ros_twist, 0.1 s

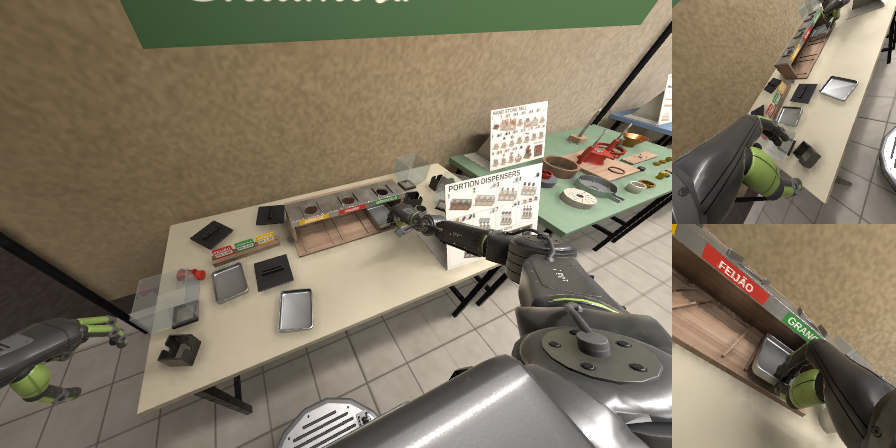R 613 -474 44, 39 0 -92, 92 0 39, 0, tips 15 39 124, 24 52 125, 7 53 126, -10 43 56, -22 41 51. L 332 300 254, 0 0 -100, -82 58 0, 59, tips 15 -10 125, 24 -84 125, 6 -84 126, -10 -40 66, -22 -39 60. Base. Head -21 45. Camera 98 -30 674, 66 -26 -71, -37 -93 0

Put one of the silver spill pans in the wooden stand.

right_twist: {linear: {x: 0.000, y: 0.000, z: 0.000}, angular: {x: 0.00, y: 0.00, z: 0.00}}
right_gripper: {position: 0.000}
right_thumb: {thumb_x: 0.000, thumb_y: 0.000, thumb_z: 0.000}
right_index: {index_x: 0.000, index_y: 0.000, index_z: 0.000}
right_middle: {middle_x: 0.000, middle_y: 0.000, middle_z: 0.000}
right_ring: {ring_x: 0.000, ring_y: 0.000, ring_z: 0.000}
right_little: {little_x: 0.000, little_y: 0.000, little_z: 0.000}
left_twist: {linear: {x: 0.000, y: 0.000, z: 0.000}, angular: {x: 0.00, y: 0.00, z: 0.00}}
left_gripper: {position: 0.059}
left_thumb: {thumb_x: 0.000, thumb_y: 0.000, thumb_z: 0.000}
left_index: {index_x: 0.000, index_y: 0.000, index_z: 0.000}
left_middle: {middle_x: 0.000, middle_y: 0.000, middle_z: 0.000}
left_ring: {ring_x: 0.000, ring_y: 0.000, ring_z: 0.000}
left_little: {little_x: 0.000, little_y: 0.000, little_z: 0.000}
cmd_vel: {linear: {x: 0.000, y: 0.000}, angular: {z: 0.00}}
head: {pan: 0.00, tilt: 0.00}
